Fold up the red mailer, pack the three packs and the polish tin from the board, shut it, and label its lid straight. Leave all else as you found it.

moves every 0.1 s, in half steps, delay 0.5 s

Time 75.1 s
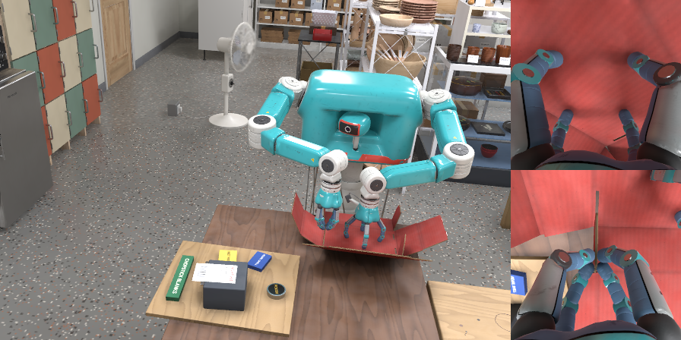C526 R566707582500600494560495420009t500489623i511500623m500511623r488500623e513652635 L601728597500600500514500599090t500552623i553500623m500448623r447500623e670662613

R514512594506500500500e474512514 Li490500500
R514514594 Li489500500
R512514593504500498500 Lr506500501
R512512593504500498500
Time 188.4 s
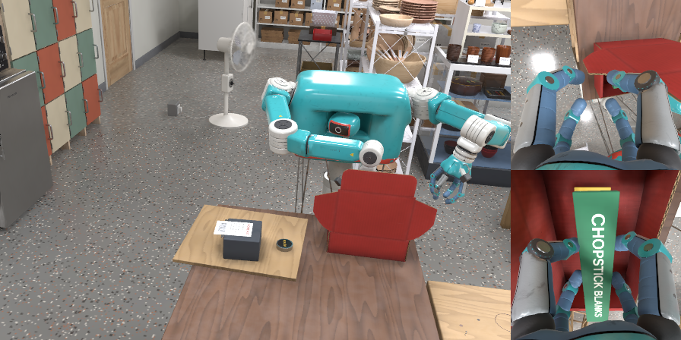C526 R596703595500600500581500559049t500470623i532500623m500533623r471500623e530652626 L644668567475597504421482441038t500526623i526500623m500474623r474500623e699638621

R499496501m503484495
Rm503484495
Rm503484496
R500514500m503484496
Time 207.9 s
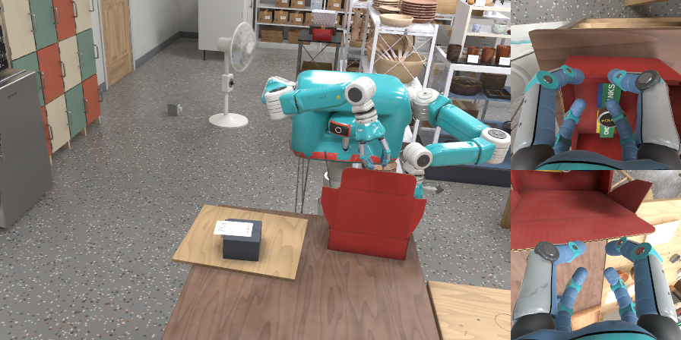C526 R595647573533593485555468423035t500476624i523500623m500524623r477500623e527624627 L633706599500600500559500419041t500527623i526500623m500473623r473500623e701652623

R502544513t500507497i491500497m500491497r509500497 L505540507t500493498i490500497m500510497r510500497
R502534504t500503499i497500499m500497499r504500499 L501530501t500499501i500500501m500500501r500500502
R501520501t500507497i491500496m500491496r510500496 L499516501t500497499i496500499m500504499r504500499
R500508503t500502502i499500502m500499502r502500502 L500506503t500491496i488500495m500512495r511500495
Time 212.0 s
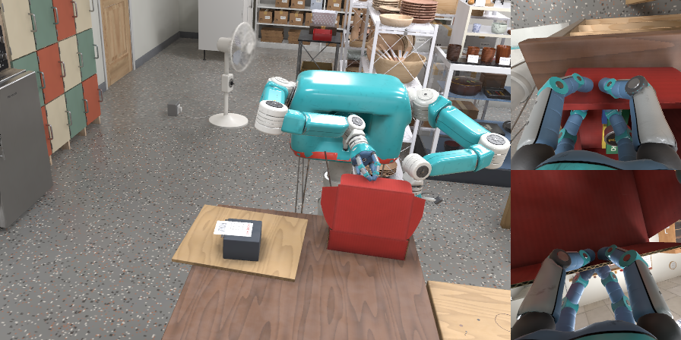C526 R599672595519546413563426475005t500489622i513500623m500507620r490500621e519636625 L634716600500600500556500417014t500514622i514500622m500487622r487500621e702657624

R427454520525486517500t500483500i517500500m500520499r483500499 L586464492499516510500t500521501i521500501m500478501r478500501
R421470498531482520500t500484500i516500500m500518500r486500499 L585464478498522514500t500518501i520500501m500480501r480500501
R423486478533480520500i511500500m500511500r493500500 L572460457497528519500t500511500
R426500462535478518500r498500500 L553458437492534523500t500505500r493500500
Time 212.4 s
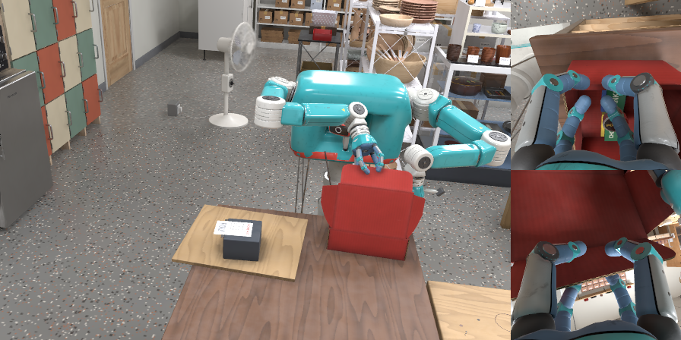C526 R599666599520560422561430462037t500474623i525500623m500525623r474500624e518631626 L635707600500600500555500417027t500521621i520500621m500481621r481500621e702654624

R432508453535474516500 L529456421490540523500
R436516449532468513500 L505458412488544519500
R441526443527464512500 L482462410488548513500i501500500
R445534439523458510500 L467466412489552506500m500499500
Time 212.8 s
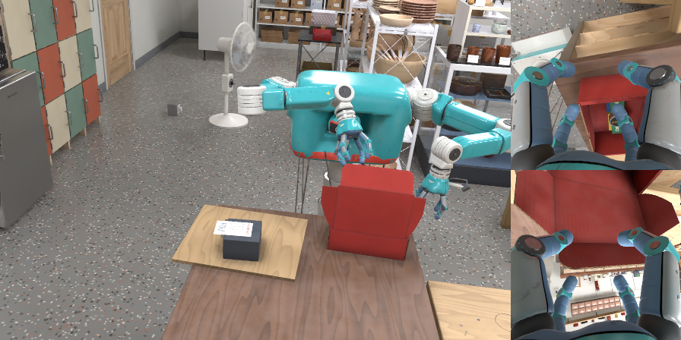C526 R584658601519576438573447457073t500457623i542500623m500543623r456500623e503623630 L652699596491600499543503410069t500542623i541500623m500459623r460500623e717646633

R451542438517452508500 L454470420490554502500
R459552438514448505500 L440474429491556498500
R480564451512444505500 L427480452490558496500
R506574470512444505500 L417490481491556498500
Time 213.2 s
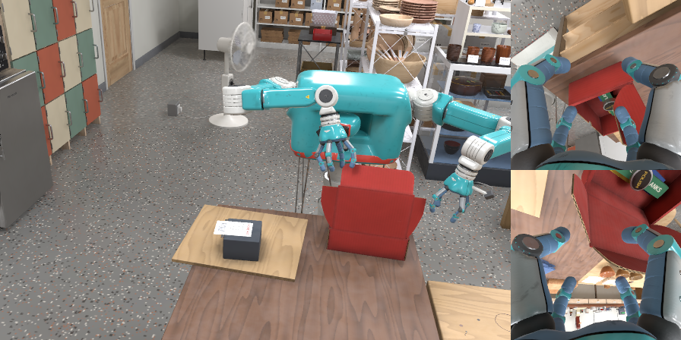C526 R569662591520591463587466464077t500455623i545500623m500545623r455500623e491625635 L656690579474597497514501401076t500545623i544500623m500456623r455500623e719644635

R518560489507458504500 L435494500493542499500
R511528500501480501500 L469496504
hold
L502498504500500500500
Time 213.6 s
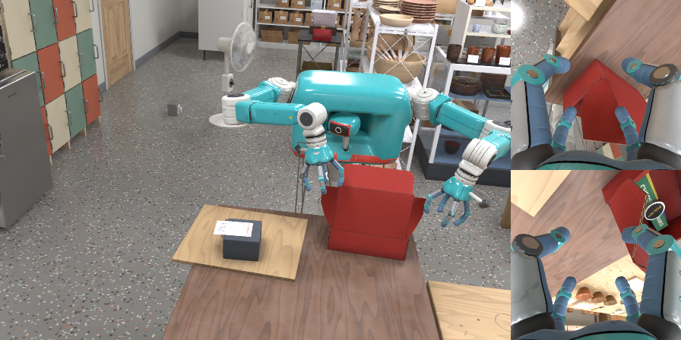C526 R559672578525596484596474493077t500455623i545500623m500545623r455500623e491633634 L645684562473596502472495404077t500545623i545500623m500455623r455500623e701644622

hold
R500496500
hold
hold
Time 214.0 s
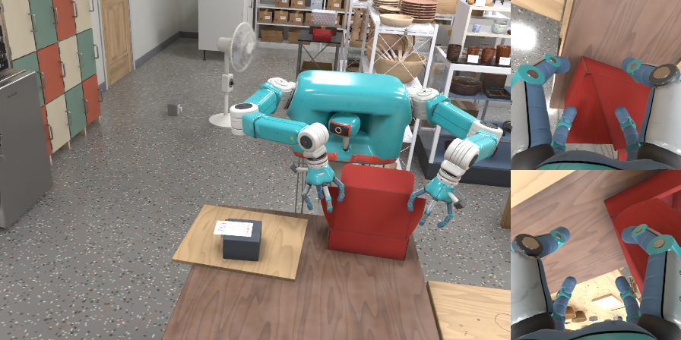C526 R561683575526596495596475516077t500455623i545500623m500545623r455500623e498640630 L634683561475597505450491414077t500545623i545500623m500455623r455500623e688642616

R509496519499516501500 L498496520499486501500
R516498536499532501500 L496498537497470503500
R516498539501544499500 L498498544501458501500
R514500535507550495500e486494506 L499500540507450501500
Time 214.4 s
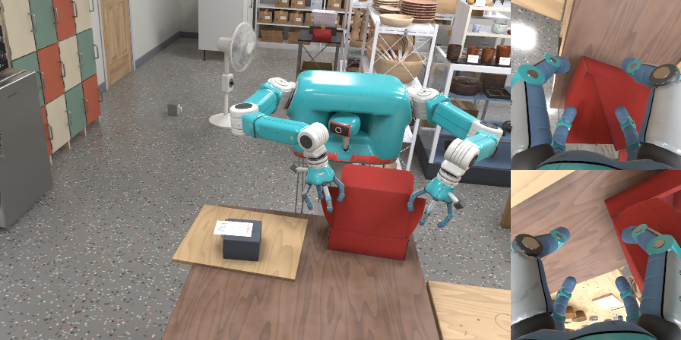C526 R561683575526596495596475516077t500455623i545500623m500545623r455500623e498640631 L634683561475597505449492414077t500545623i545500623m500455623r455500623e688642617

R514502532507550495500 L500502535509448502500
R516502533504548496500 L500502535506452503500
R513502533501544496500 L501502534504458504500
R510502531497538494500 L501502531500464506500
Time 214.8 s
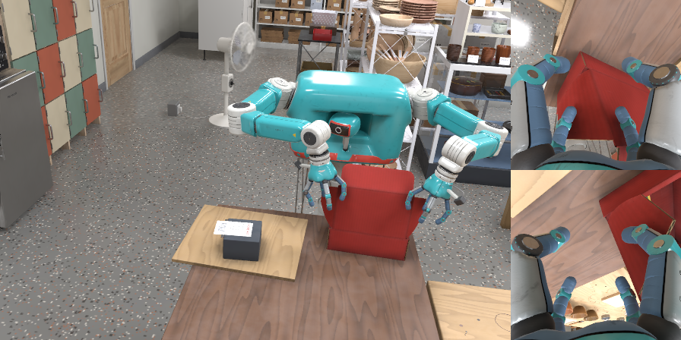C526 R564683580524597491597476501077t500455623i545500623m500545623r455500623e496640631 L633683566473596501463491408077t500545623i545500623m500455623r455500623e693643618

R510504525496528496500i501500500 L500502527496472504500
R509504522493520499500 L501504525493480505500
R507506525485512502500 L504506528486488506500
R507512534476504505500i503500500 L506510532478496507500m500497499
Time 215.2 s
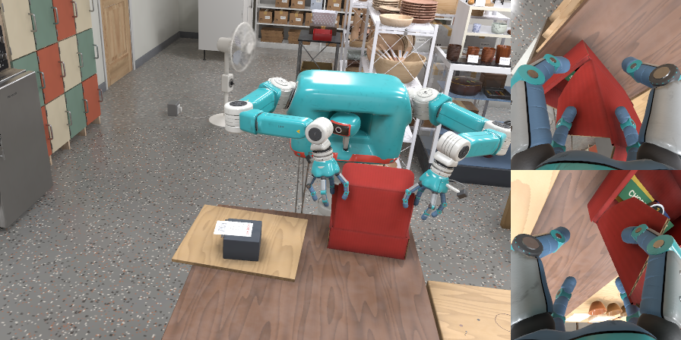C526 R566684586523596486590473465077t500455623i545500623m500545623r455500623e493639633 L633684573473596495499495400077t500545623i545500623m500455623r455500623e701644622

R509516535472500507500 L507514534472500507500
R506520532471500505500 L506520532471500505500
R505524529471500505500 L505524529471500505500m500497500
R505526527472500507500e503512497 L504526528473500505500
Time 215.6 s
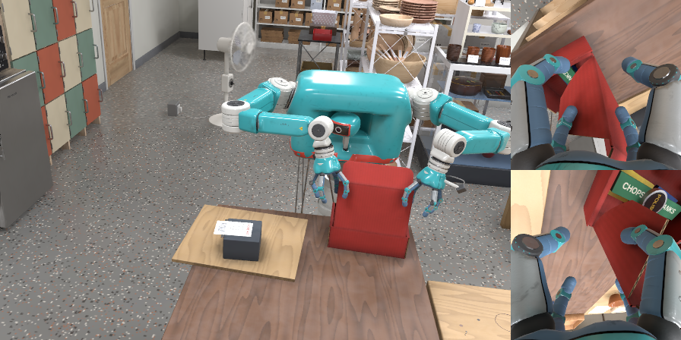C526 R568685591521595476581469450077t500455623i544500623m500545623r455500623e491639634 L634686578471595486518491402075t500545623i545500623m500457623r455500623e707645626

R505526524472500507500 L504528525473500505500m500498501
R505526521471500505500i502500501 L504530522471500505500
R505528518471500505500m500499500 L504530520471500505500
R502526515473500505500 L504528517473500505500
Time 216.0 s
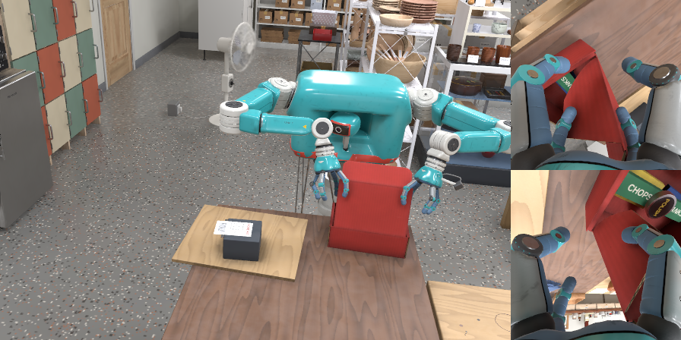C526 R569689598517588457582463456077t500455623i545500623m500546623r455500623e489640635 L635690585467588466520472406077t500545623i545500623m500455622r454500623e717647633

R488506510483500504500 L502516510483500504500
R470484503i500500499 Lr502500500
R459470500i499500500 Lm500499500r502500501
R458462502503500500500t500495500i503500500m500505500r496500500
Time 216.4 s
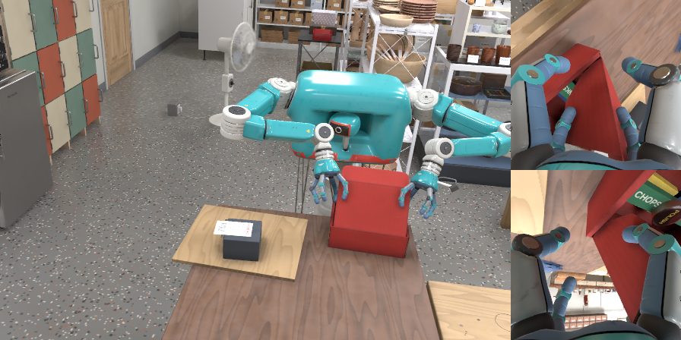C526 R570696602514578438584458465077t500455623i546500623m500546623r455500623e490645634 L636696589463578449521453414078t500545623i545500623m500454623r454500623e723653640

R466444499514502497500t500492500i506500500m500508500r493500500
R478426491528506493500m500507500r493500500 Lm500500501r503500500
R498424490537506493500e496428507 Le499502499
R515432492542506493500
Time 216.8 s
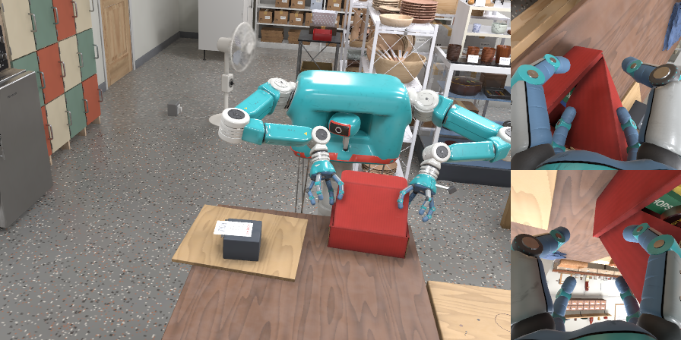C526 R566696604512571431585456470077t500455623i547500623m500545623r455500623e489648635 L636699591461571441522445419078t500545623i545500623m500454623r454500623e725658644

R532444494546508494500 Lm500501500
R545456498548510495500
R554466501547510497500 Lm500501499r503500500
R560474503547512499500
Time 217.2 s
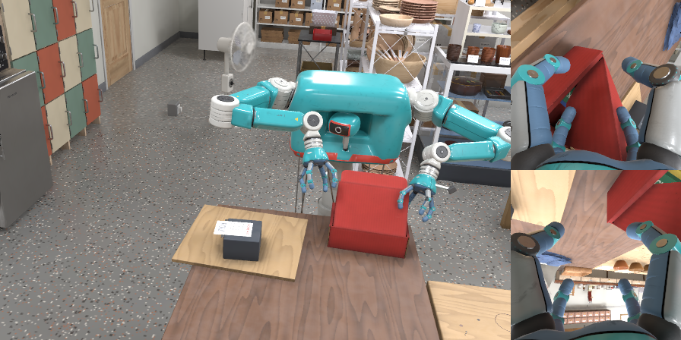C526 R560683603513580441582458462091t500448623i551500623m500552623r449500623e481637640 L636699591461571441522445419078t500545623i545500623m500454624r454500624e725658644

R567482504547512502500 L500500500
R572488504547514502500
R575496504545516504500 Lr504500499
R577502505544516505500
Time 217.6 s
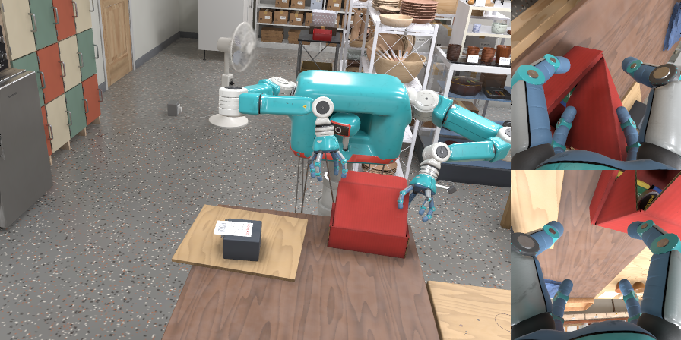C526 R568672602514595471578471444092t500447623i552500623m500552623r447500623e488627636 L636699591461571441522445419077t500545623i545500623m500455624r454500623e725658644

R578510507544518505500
R578518507543518507500
R574532508543516507500
R564540510538514505500 Lr504500500
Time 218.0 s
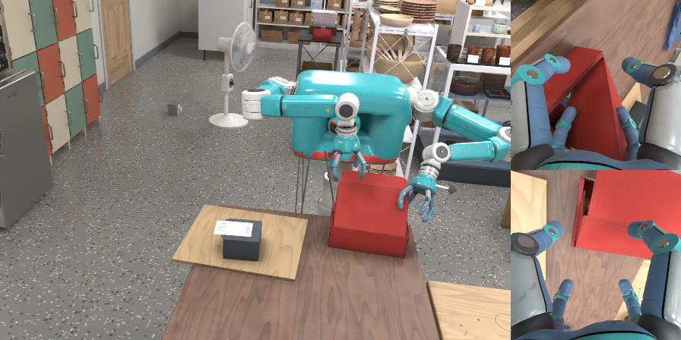C526 R583669604512599505572495430092t500447623i552500623m500552623r447500623e507626629 L636699591461571441522445419077t500545623i545500623m500455623r454500623e725658644

R537528507523510505500
hold
hold
hold
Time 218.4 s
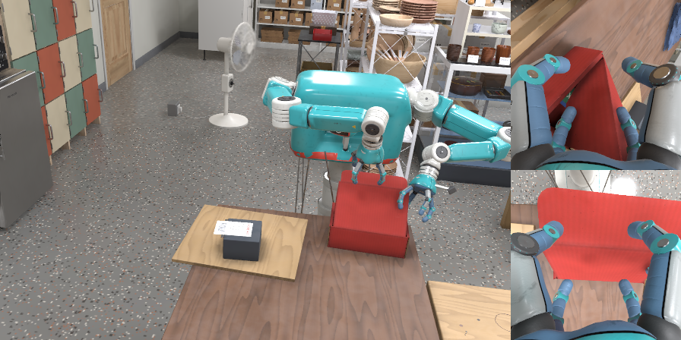C526 R600673606510592537562524425092t500447623i552500623m500552623r447500623e531631626 L636699591461571441522446419077t500545623i545500623m500455623r454500623e725658644

hold
R503504514478502504500
R507512525455502508500e446470491
R504512522458502507500 Lr504500501e501494499
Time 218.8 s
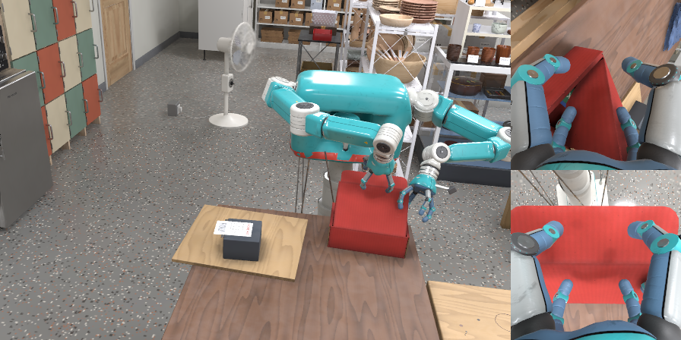C526 R607678607510586550557536426092t500447623i552500623m500552623r447500623e546636627 L636699591462571441522446419077t500545623i545500623m500455623r454500623e725658644

R503512511471500505500 L503496500m500499501
R502510504478500504500 L514490494
R502506504482500502500 L525480485t500503500i504500500m500496500r501500500
R499502504489500503500 L528472458504496501500t500507500i507500500m500492500r494500500
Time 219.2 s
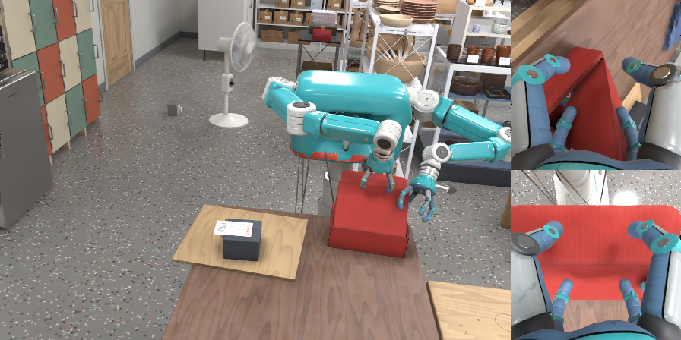C526 R607679609508592539556529422092t500447623i552500623m500552623r447500623e543636627 L636699591461571441522446419077t500545623i545500623m500455623r454500623e725658644

R500500503496500502500 L523472428510492504500t500506500m500494500r492500500
Ri501500500 L499480415519484509500m500497500
L474492419526478513500r496500499e445504441
L449508434532476513500e426516432
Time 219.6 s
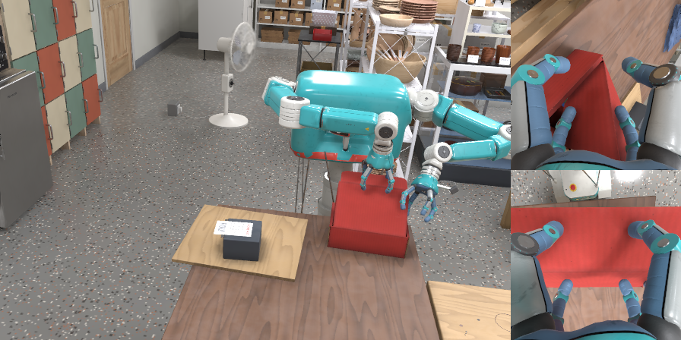C526 R608682610505598518555513417092t500447623i552500623m500552623r447500623e537630626 L638698590462572442522446419078t500545623i545500623m500454624r457500624e726656644

L431522450533478511500e417522434
L422532466531482507500
L420538478530486503500
L419542491530492497500
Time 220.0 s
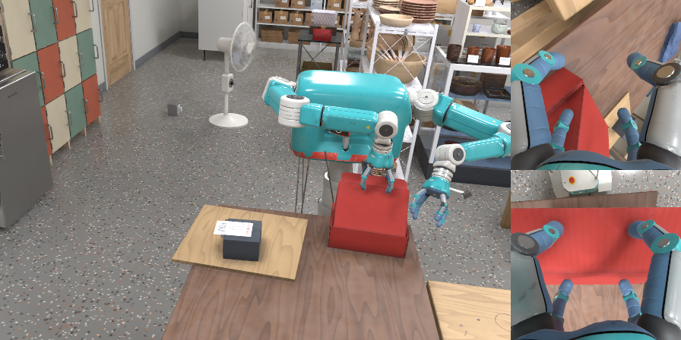C526 R608682611504599515555510417092t500447623i553500623m500552623r447500623e537630626 L640694574463576446532456416090t500551623i551500623m500448624r450500624e724652641

R500498503497500500500 L421544500529496495500
R499504504483500504500 L428550513529496492500
R500510506465500509500 L439552522529494489500
R502518510458500510500i499500500 L464534521520494494500
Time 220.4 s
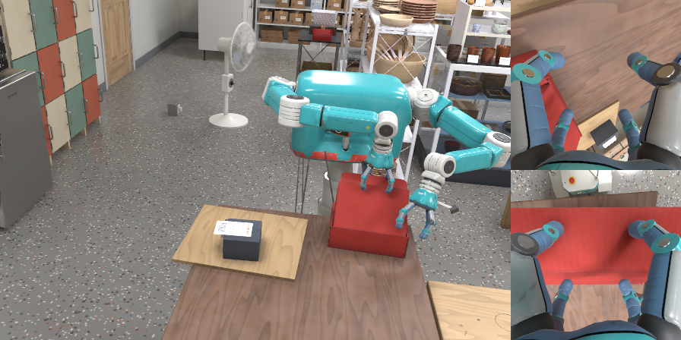C526 R608682611504599515555510417092t500447623i553500623m500552623r447500623e537630626 L625700564464585461547480414090t500552623i551500623m500448624r448500623e707656627

R503526511455500510500i498500500 L489512517507498498500
R503532508459500509500
R503532503466500507500t500501500 L503502508
R500532494479502505500i497500501 Lm500500499
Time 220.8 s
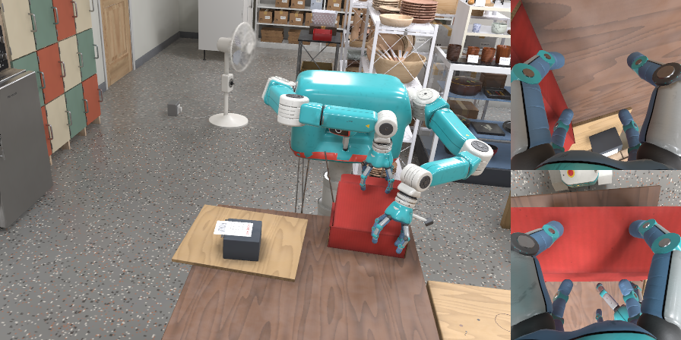C526 R607683611502600506554504416092t500447623i554500623m500552623r447500623e536629626 L609711565470593480551498414090t500552623i551500623m500448624r448500623e686660618

R497528489489502503500 Li502500500
R496524483503502500500i497500501
R496522480513500498500
R495520479514500497500t500502500i496500500 Lm500498500
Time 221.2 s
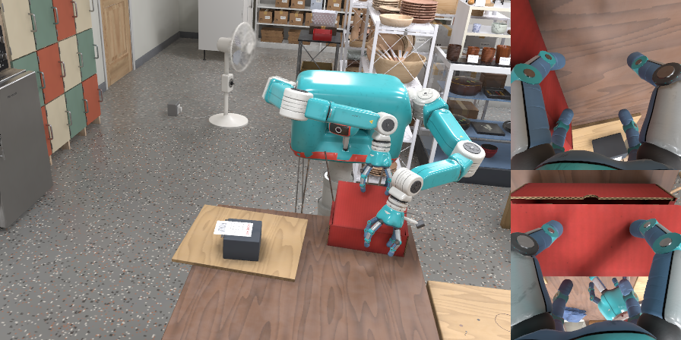C526 R608689612496597475555482419093t500446623i554500623m500552623r447500623e538624627 L605714567472595486552502414090t500552623i551500623m500448624r448500623e679662617

R495518485510500498500
R498520496497500500500e506506500 Li502500499
R500522506483502504500t500502500 Lm500498500
R502524513476502505500 Li503500499
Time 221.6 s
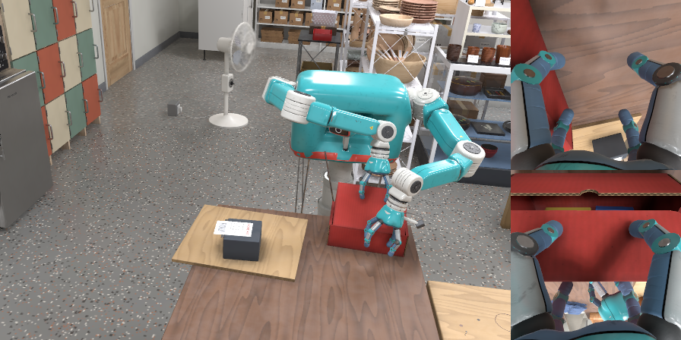C526 R608695609495596472555479419093t500446623i554500623m500552623r447500623e540626627 L605714568472595486552502414089t500552623i551500623m500450623r448500623e679662617

R502526513476500505500 Lm500497500
R502518510486500503500i498500501
Rt500502500r502500501
Li503500500
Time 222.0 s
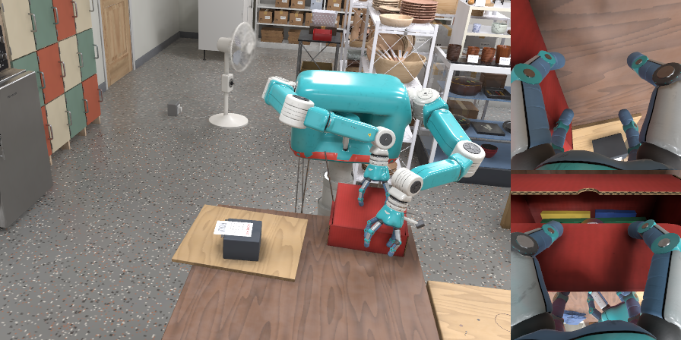C526 R607700607495596474555480419093t500447623i552500623m500553623r447500623e539630626 L605714568472595486552502414089t500552623i551500623m500449623r448500623e679662617

hold
Rm500498500 L503500503
R499498504511502500500r503500500 L501492493
R499498510522502496500 L498482479497502500500
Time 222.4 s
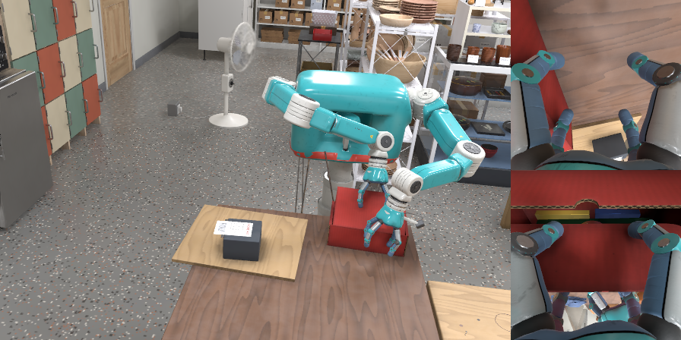C526 R608704609493592461556471422093t500447623i552500623m500554623r446500623e543630627 L605714568472595486552503414090t500552623i551500623m500449623r448500623e679662617

R499500513532502492500i498500500r504500500 L497482473497518497500i499500500m500500501
R499504510538500491500 L498490479498538493500m500501500
R500506506539500493500m500496501r506500500 L499496486501548493500
R500510506538500491500 L501500490500552494500i499500500
R500514506535500491500t500502500i497500499m500495501r507500500 L501500496498552496500
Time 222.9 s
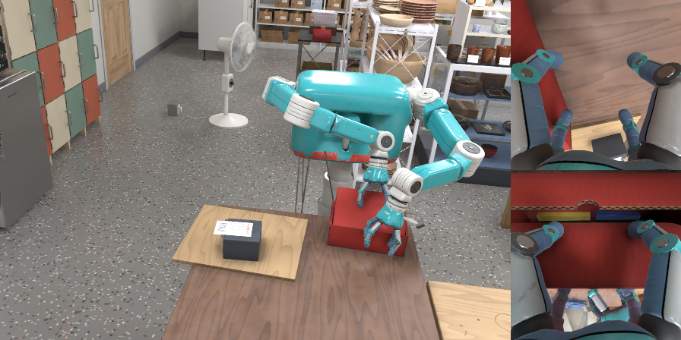C526 R607703610493593465555474421094t500448623i553500624m500554623r445500623e543630627 L605713566472595486552502414091t500552623i553500623m500447623r448500623e678661617

R500516506534500493500i498500500m500495501r506500501 L501502499500552494500
R500516503527500495500t500506500i492500500m500491501r509500501 L501502499498550493500
R499516501521500495500t500509500i489500500m500487500r513500501 L501502501498550493500
R500510503514500497500t500498500i501500500m500499500r499500500 L503502503497552492500
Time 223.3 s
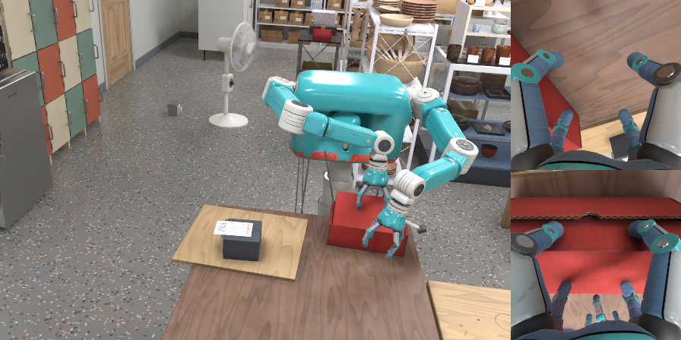C526 R608704612498599489554492416095t500447623i554500624m500555623r445500623e539634626 L605712562473596494525501403090t500552623i553500623m500448623r448500623e672659615

Rt500496500 L502502504495552490500
R502484504m500506500r494500500 L502502504494550489500
R500462508503500500500t500499500i502500500e499476499 L502502504495550487500
R499464540496500502500m500501500r499500500e487466499 L500502506498550487500
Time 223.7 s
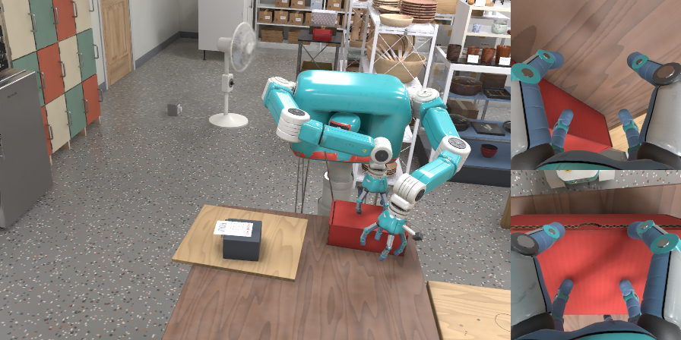C526 R608707612503600508554506416089t500450623i550500623m500552623r449500623e537641626 L605713562477597503487500401090t500552623i552500623m500448623r448500623e665657615

R495484579486500503500r501500500 L500502508498550487500
R491506595480498504500m500499500 L502500510498550487500
R488526592479500505500 L502502510500548489500
R482550570479502505500 L500498506501532493500
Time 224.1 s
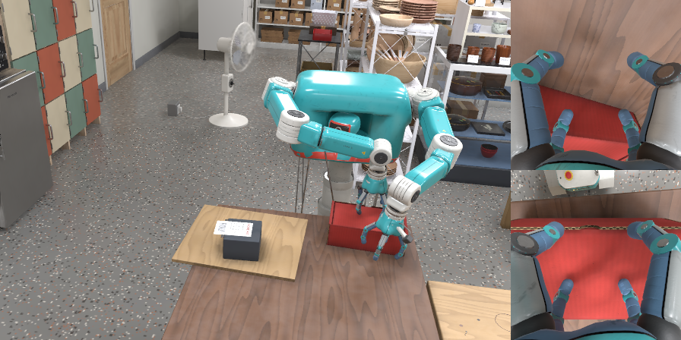C526 R608706613503599513554509416091t500448623i552500623m500552623r448500623e537643626 L606714562486599507450500413090t500552623i552500623m500448623r448500623e659655615

R477564549480502504500
R483546528487500502500
L500498503
hold
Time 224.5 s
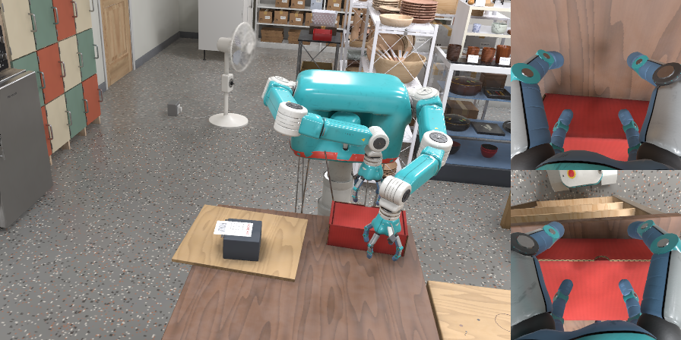C526 R606704629501600501555501416091t500448623i552500623m500552623r447500623e535636625 L606715564499600509422505438090t500552623i552500623m500448623r448500623e651653616

hold
R495498493 L502498518
R491496486501500501500 L504498534
R492496485 L506498532501500501500
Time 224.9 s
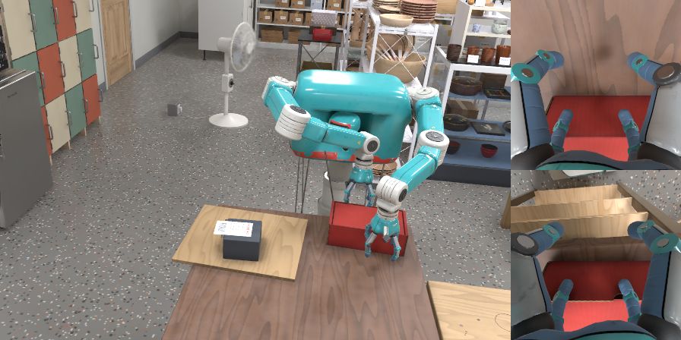C526 R602715637498599489554492416091t500448623i552500623m500552623r448500623e537639626 L606715564502599510416507446090t500552623i552500623m500448623r448500623e648653616

R494496486500498500500 L505498521501498501500
R482498484500488500500 L515498511500488500500r498500500
R469500480500474500500e464488497 L524500506500476500500r494500500
R459500476500466500500 L531502504501468501500r492500500
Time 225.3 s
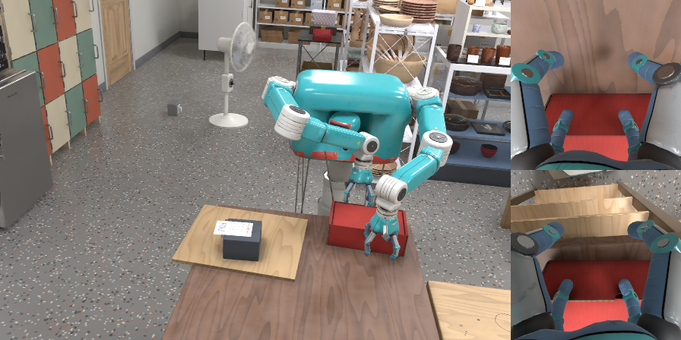C526 R602715636498599489554492416091t500448623i552500623m500552623r448500623e536639626 L606715567502599510416507446090t500552623i552500623m500448623r448500623e651653615

R455500472500462500500m500504500r497500500 L533502506503464500500r490500500
R453500465500460500500m500505500 L534502507500462500500r489500499
R452500461500458500500r496500500 L536500511500460500500r489500499
R453500457500454500500m500506500 L536500517500456500500r488500499
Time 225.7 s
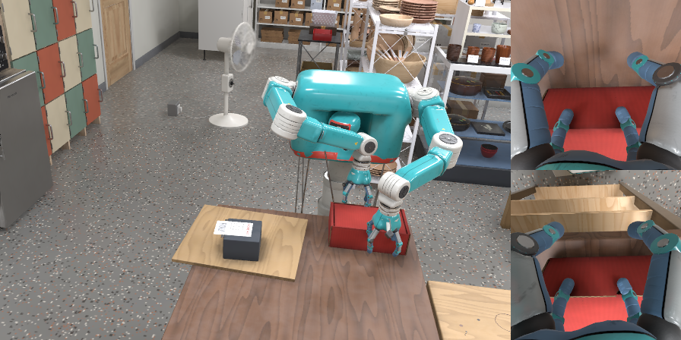C526 R599715634498599490559493420087t500448623i552500623m500549623r450500623e533638625 L609715569501600510420507440090t500552623i552500623m500449623r455500623e659654615

R451500452500452500500r496500500 L533500520500454500500r487500498
R454500447500452500500m500507499 L529500524500454500500r486500498
R457500444500450500500m500507499r495500500 L528500529500454500500r486500498
R461500439501450499500m500508499 L525500532500454500500r486500498
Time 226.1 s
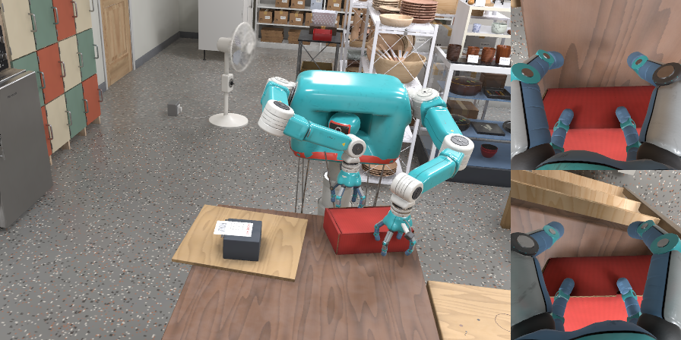C526 R589715628501599490579493440088t500448623i552500623m500549623r450500623e523636625 L617715569498599510440507420090t500552623i552500623m500449623r454500624e668655614

R466500436501450499500 L520500535500452500500r486500497
R472500433501450499500m500509500r495500500e482504505 L516498536500452500500r486500497
R477500430500450500500m500509499r494500499e493506502 L510498539501454501500
R483500430501450501500e501514499 L504498539501454501500
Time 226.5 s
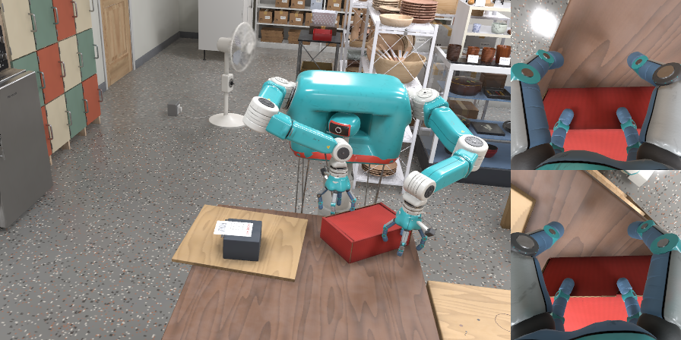C526 R579715618504599490595493471088t500448623i552500623m500549623r450500623e511634627 L626715573495599509472507404089t500552623i552500623m500449623r452500624e680656616

R487500431503450500500m500509499e508514497 L499498540501456501500
R493500434501454499500r493500499 L495498538500458500500e520514513
R499502436501456499500 L490498537500460500500e515514511
R503500440501458499500m500508499 L487500537501462501500
